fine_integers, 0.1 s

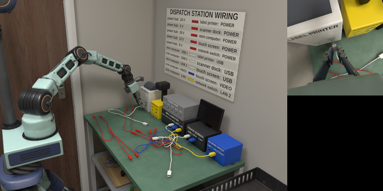R 707 325 59, 42 -1 -91, 0 -100 1, 16. Base. Camera -63 -1112 730, 45 82 -35, 88 -48 1
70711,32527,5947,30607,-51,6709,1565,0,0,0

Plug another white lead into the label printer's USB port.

71386,32654,5953,30604,-60,6705,0,-5,1,0
